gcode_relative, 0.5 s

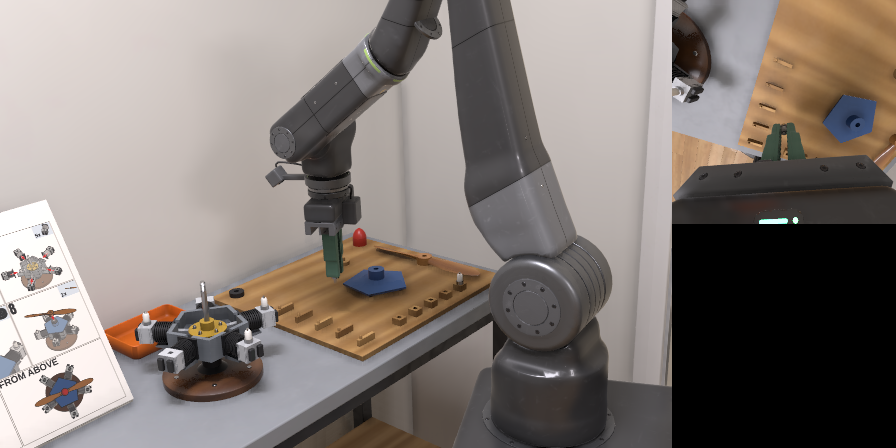R 405 -176 917, -1 0 -100, 3 -100 0, 8. Base. Camera -27 988 1424, 32 -89 -33, -94 -32 -6

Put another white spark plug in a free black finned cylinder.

G91 G1 X105.5 Y78.1 Z20.7 A0.0 B0.0 C0.0 S0.0
